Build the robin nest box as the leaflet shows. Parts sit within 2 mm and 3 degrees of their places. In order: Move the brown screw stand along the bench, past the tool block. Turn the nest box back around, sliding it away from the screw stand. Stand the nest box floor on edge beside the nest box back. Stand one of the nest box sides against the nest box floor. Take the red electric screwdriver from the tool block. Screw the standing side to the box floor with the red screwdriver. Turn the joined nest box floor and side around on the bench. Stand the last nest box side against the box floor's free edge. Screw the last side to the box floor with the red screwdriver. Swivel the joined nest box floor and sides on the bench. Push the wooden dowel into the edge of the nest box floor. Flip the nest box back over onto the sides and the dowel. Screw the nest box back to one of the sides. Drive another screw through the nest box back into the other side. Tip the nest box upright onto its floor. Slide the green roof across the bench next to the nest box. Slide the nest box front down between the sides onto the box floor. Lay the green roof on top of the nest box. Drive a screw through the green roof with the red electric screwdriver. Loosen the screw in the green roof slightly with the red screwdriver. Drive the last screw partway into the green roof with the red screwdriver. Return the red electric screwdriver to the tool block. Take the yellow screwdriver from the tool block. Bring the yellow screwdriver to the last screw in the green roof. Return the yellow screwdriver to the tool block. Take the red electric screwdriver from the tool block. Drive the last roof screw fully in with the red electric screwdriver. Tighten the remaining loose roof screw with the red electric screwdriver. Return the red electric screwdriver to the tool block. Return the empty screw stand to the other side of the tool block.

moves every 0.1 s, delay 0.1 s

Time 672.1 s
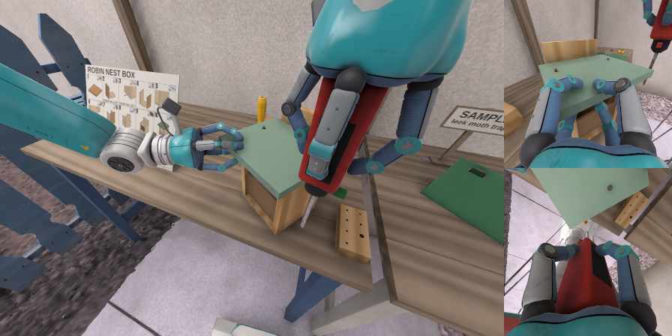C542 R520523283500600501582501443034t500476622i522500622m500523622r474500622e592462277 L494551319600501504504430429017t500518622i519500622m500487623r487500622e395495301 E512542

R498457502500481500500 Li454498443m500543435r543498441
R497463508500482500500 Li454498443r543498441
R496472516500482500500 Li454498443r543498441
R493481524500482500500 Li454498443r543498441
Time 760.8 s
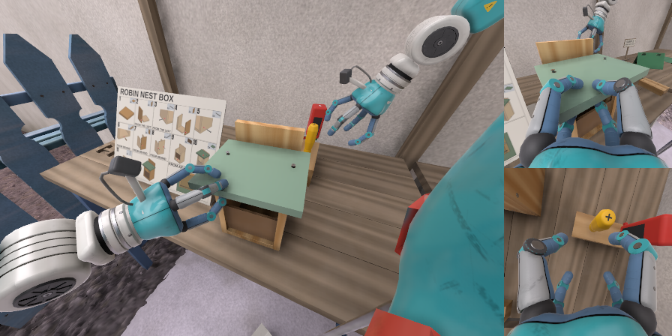C539 R562552354461589524578518560078t500455623i546500623m500546623r455500623e617447313 L487552302583502556541429442017t500517621i519500622m500487623r487500622e406506228 E458538

R504509501503507518500
R503509501503506518500
R501508502503506518500
R500507501503506518500
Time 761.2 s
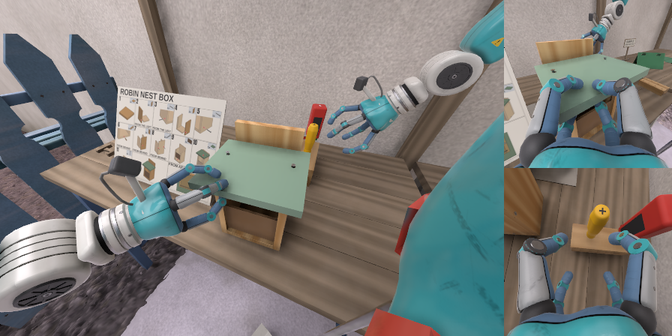C539 R563557354440573533576539553078t500455623i546500623m500546623r455500623e616453316 L487552302583502556541429442017t500517621i519500622m500487623r487500622e406506228 E458538

R500506502504505518500
R499505502505504518500
R497504503505504518500
R496504503505504518500
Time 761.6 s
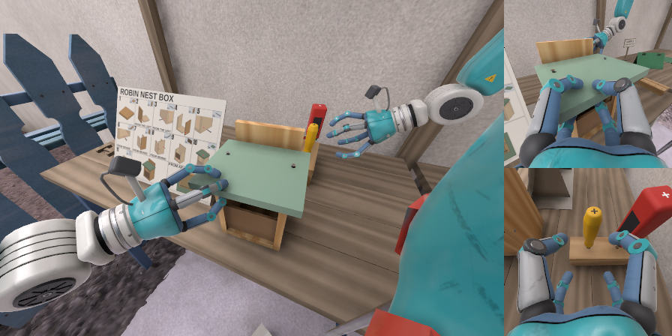C539 R562560355426552542567555550078t500455623i546500623m500546623r455500623e615463320 L487552302583502556541429442017t500517621i519500622m500487623r487500622e406506228 E458538

R496504504506503518500
R495503504507503518500
R494501505508502517500
R494501505508502517500
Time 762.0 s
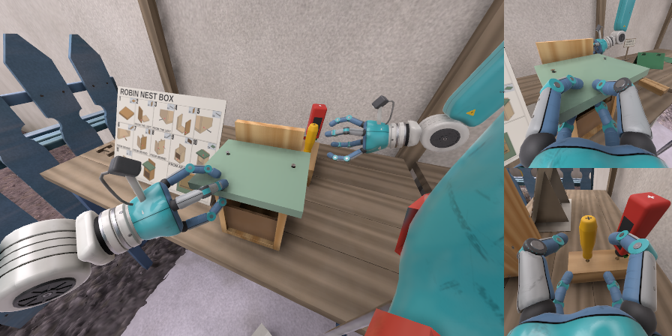C539 R559561357417527549553566553078t500455623i546500623m500546623r455500623e613477323 L487552302583502556541429442017t500517621i519500622m500487623r487500622e406506228 E458538

R494501505507502515500
R495501504506502513500
R496500502504501509500
R497499501503500506500
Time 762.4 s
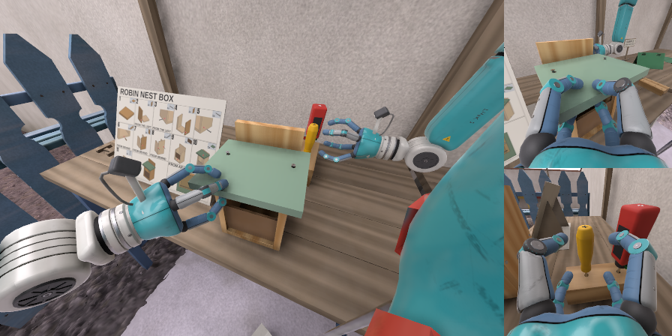C539 R557562359415506553541570558078t500455623i546500623m500546623r455500623e611486323 L487552302583502556541429442017t500517621i519500622m500487623r487500622e406506228 E458538

hold
hold
hold
R499499501500501500500t500505500i495500500m500495500r505500500
